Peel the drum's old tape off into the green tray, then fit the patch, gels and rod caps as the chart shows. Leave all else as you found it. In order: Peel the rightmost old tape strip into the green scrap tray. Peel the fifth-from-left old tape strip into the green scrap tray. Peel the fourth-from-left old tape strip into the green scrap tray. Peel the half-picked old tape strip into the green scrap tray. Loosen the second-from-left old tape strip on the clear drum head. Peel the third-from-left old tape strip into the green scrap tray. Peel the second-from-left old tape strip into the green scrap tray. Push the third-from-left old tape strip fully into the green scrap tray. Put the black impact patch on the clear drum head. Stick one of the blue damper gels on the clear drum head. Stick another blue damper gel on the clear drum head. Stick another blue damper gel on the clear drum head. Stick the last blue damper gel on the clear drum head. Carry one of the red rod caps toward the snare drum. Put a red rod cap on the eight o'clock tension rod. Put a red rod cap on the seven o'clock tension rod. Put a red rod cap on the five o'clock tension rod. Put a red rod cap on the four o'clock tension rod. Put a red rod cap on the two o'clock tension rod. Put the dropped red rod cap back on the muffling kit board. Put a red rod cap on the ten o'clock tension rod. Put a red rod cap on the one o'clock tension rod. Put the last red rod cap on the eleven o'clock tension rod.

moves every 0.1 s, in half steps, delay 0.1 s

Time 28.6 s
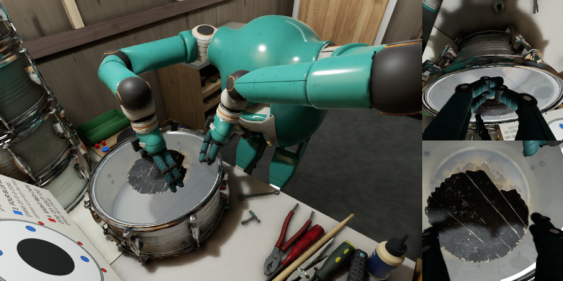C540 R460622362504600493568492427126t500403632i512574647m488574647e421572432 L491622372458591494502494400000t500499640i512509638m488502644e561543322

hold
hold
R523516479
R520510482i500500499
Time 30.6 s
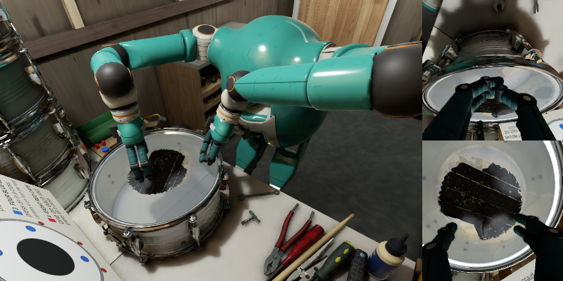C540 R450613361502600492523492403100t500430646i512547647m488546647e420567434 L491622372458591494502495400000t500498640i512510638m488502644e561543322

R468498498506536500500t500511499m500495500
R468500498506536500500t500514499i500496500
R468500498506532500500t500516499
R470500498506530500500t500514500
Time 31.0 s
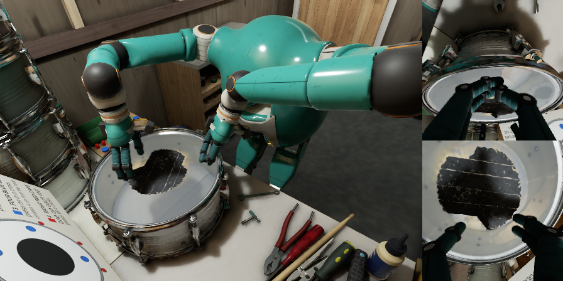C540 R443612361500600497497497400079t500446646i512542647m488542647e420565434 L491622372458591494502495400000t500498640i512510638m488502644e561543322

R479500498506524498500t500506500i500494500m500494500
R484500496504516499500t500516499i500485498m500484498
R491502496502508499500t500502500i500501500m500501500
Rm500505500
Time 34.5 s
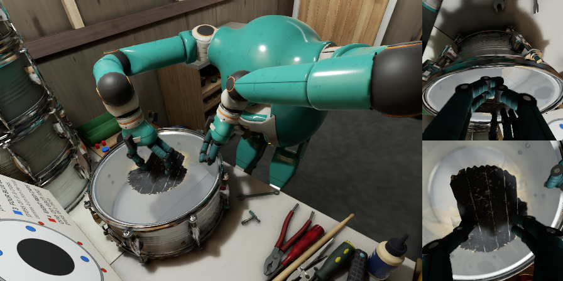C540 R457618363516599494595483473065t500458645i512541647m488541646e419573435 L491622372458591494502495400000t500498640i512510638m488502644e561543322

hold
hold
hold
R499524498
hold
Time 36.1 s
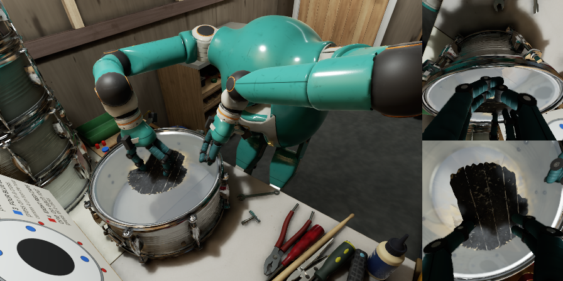C540 R455617361515599494592484465066t500457647i512541647m488541646e420573434 L491622372458591494502495400000t500498640i512510638m488502644e561543322

R484488480499532498500t500498499
R482488480500534500500
R484488480500532500500t500499499
R484488480500532500500t500500499
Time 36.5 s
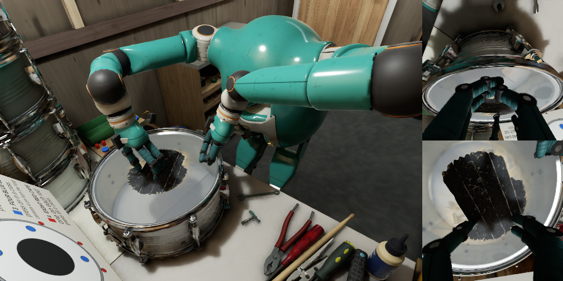C540 R452615358514599490583483446068t500456646i512541647m488541646e420571434 L491622372458591494502495400000t500498640i512510638m488502644e561543322

R483488478500534500500
R484488480500534500500t500501499
R485490481500532500500
R485490481500528500500t500502500
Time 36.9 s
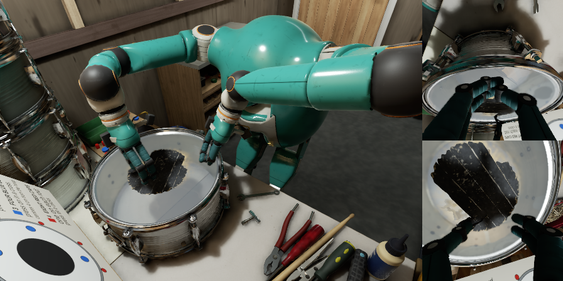C540 R449612354511599487566483427068t500456645i512541647m488541646e421570432 L491622372458591494502495400000t500498640i512510638m488502644e561543322

R488494485499522498500
R492496488499514498500
R496500493502508499500
hold
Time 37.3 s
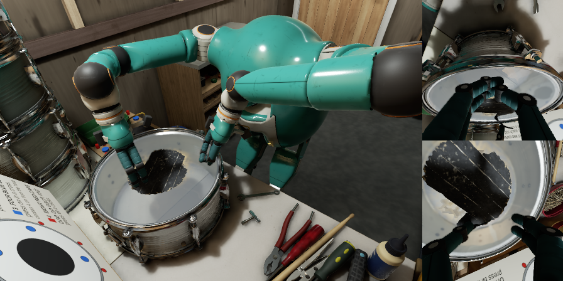C540 R447610351510598485555482418066t500458645i512541647m488541646e422568431 L491622372458591494502495400000t500498640i512510638m488502644e561543322

R498504499500500500500
hold
hold
R494498493500506500500
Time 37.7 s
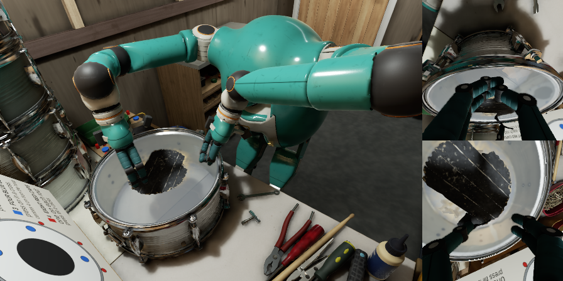C540 R447610351509598485554483418066t500458645i512541647m488541646e422568431 L491622372458591494502495400000t500498640i512510638m488502644e561543322

R491492488500512500500
R489484482502518499500e509482487
R486480481502522499500e509478489
R483478482500526500500
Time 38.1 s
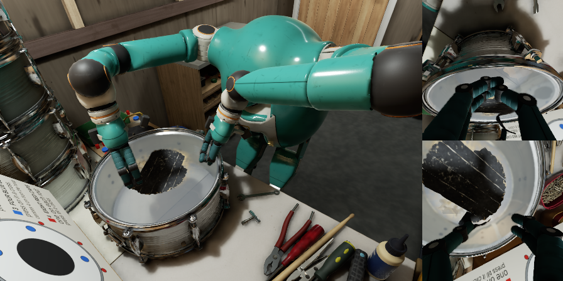C540 R445607349508599485545483413066t500458645i512541647m488541646e423566430 L491622372458591494502495400000t500498640i512510638m488502644e561543322

R481478482500528500500
R481478484500528500500
R482476488502528499500
R480474495504530501500
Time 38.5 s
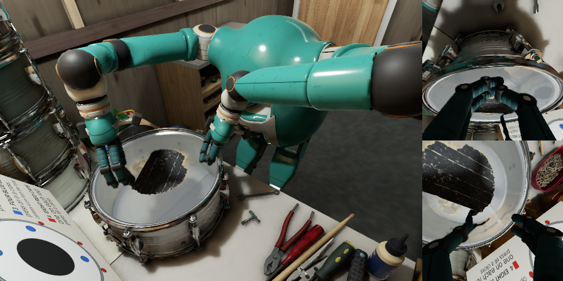C540 R441600346504599484523483404066t500458645i512541647m488541646e425562427 L491622372458591494502495400000t500498640i512510638m488502644e561543322

R479476500506532500500
R478476504506534500500
R479476506506534500500
R479476508506532500500
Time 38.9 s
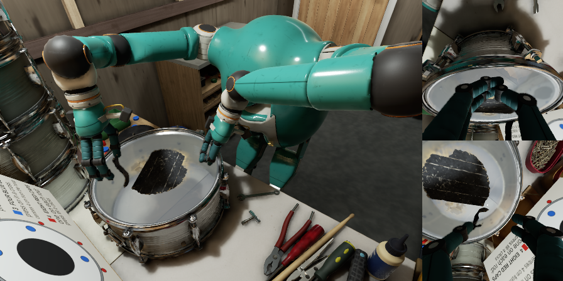C540 R438595347500599487502487401066t500458645i512541647m488541646e426559426 L491622372458591494502495400000t500498640i512510638m488502644e561543322

R480478510506528500500
R483484507506522500500
R488490503504516499500
R494498500
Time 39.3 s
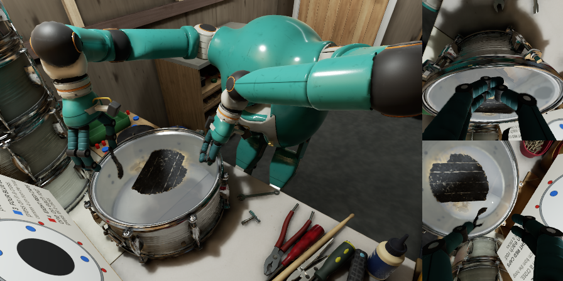C540 R434590349498600491482491402066t500458645i512541647m488541646e427555426 L491622372458591494502495400000t500498640i512510638m488502644e561543322

hold
hold
hold
R498502499
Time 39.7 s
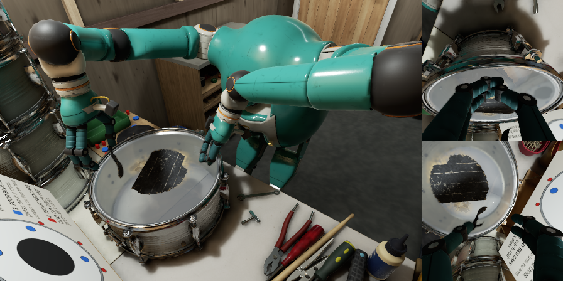C540 R434590349498600491480491402066t500458645i512541647m488541646e427555426 L491622372458591494502495400000t500498640i512510638m488502644e561543322

hold
hold
hold
hold
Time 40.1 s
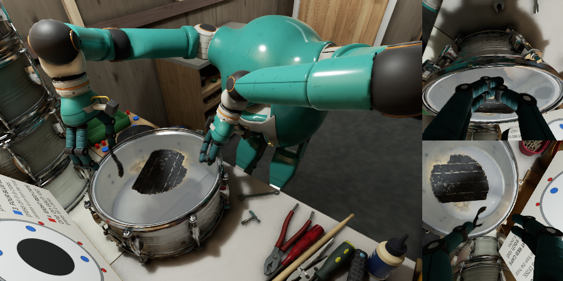C540 R434590349498600491480491402066t500458645i512541647m488541646e427555426 L491622372458591494502495400000t500498640i512510638m488502644e561543322

hold
hold
hold
R492504515502504499500
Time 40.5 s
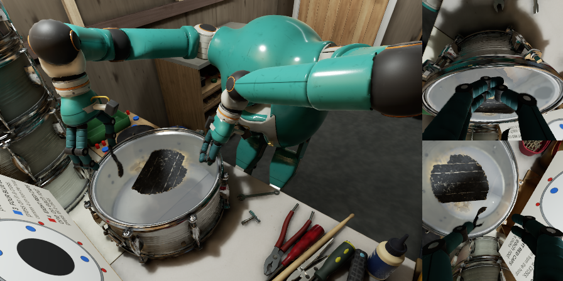C540 R434590349498600491480491402066t500458645i512541647m488541646e427555426 L491622372458591494502495400000t500498640i512510638m488502644e561543322

R485504537502510499500
R474504565504514499500e463498560
R466504588504518499500e454500583
R459506609506524498500e453502600
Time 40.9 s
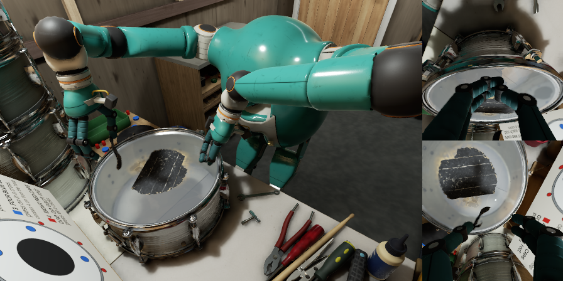C540 R430590361497600493472492404066t500458645i512541647m488541646e422555433 L491622372458591494502495400000t500498640i512510638m488502644e561543322

R457506622506528498500e457502616
R456508626505528496500e466500619
R453508625507526496500
R447512623507528496500
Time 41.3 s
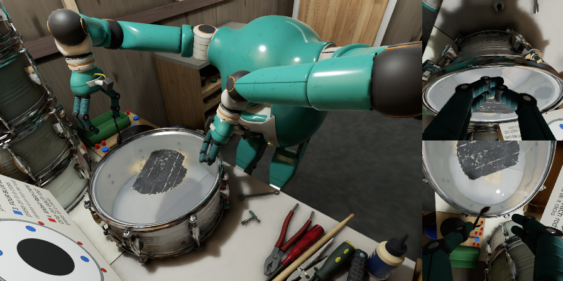C540 R421592388498600496454495412066t500458645i512541647m488541646e413555458 L491622372458591494502495400000t500498640i512510638m488502644e561543322

R439518618505528496500
R431524610505520496500
R422530602504512499500
R413536592
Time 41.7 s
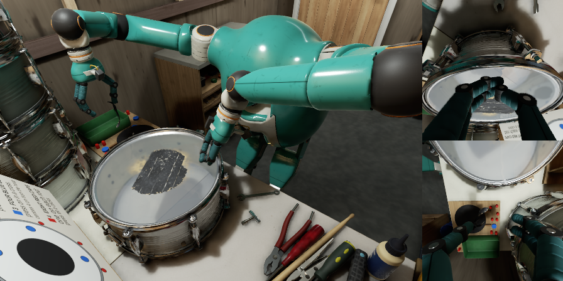C540 R408596414500600499439499421066t500458645i512541647m488541646e413555484 L491622372458591494502495400000t500498640i512510638m488502644e561543322

R407542586
R402548581
R399550578
R398550574
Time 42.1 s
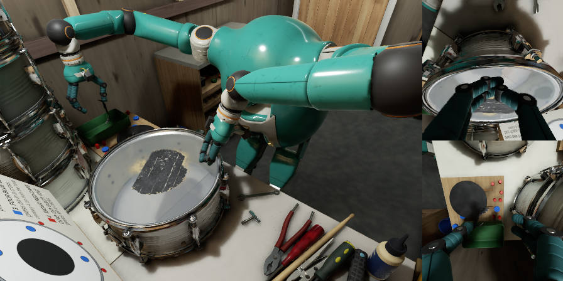C540 R388605433500600500438500422066t500458645i512541647m488541646e417555501 L491622372458591494502495400000t500498640i512510638m488502644e561543322

R400548573
R409546569e502504506
R419540560e499502498
R439528542e496508495
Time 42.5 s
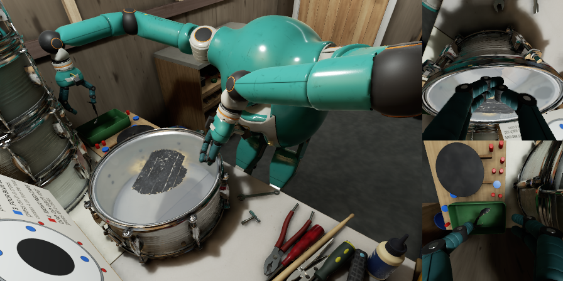C540 R365616451500600500438500422066t500458645i512541647m488541646e418557504 L491622372458591494502495400000t500498640i512510638m488502644e561543322

R459520526
R478514512
hold
hold
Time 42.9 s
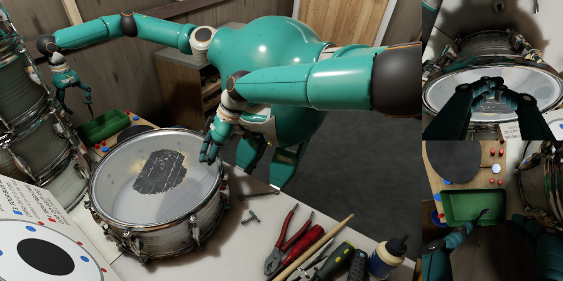C540 R360619455500600500438500421066t500458645i512541647m488541646e418558503 L491622372458591494502495400000t500498640i512510638m488502644e561543322

hold
hold
hold
hold
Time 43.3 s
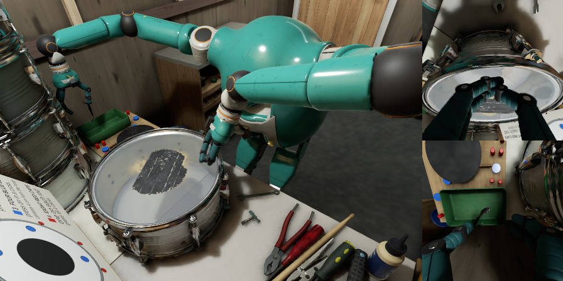C540 R360619455500600500438500421066t500458645i512541647m488541646e418558503 L491622372458591494502495400000t500498640i512510638m488502644e561543322

hold
hold
hold
hold
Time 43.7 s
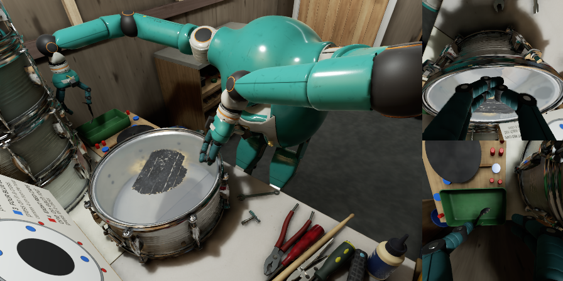C540 R360619455500600500438500421066t500458645i512541647m488541646e418558503 L491622372458591494502495400000t500498640i512510638m488502644e561543322

hold
R492516502500502500500t500502500i500498500m500498500
R484532509t500510500i500490500m500490500
R475552515500502500500t500512500i500488500m500488500
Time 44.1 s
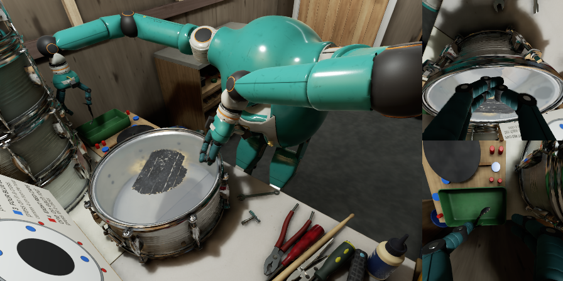C540 R359621456499600500437499422064t500459645i512540647m488540646e417558503 L491622372458591494502495400000t500498640i512510638m488502644e561543322

R472566520500502500500t500511500i500489500m500489500
R476566517500502500500t500508499i500494499m500494499
R482558511502502499500t500503500i500497500m500498500
R494550510504502499500t500509498i500493499m500494499
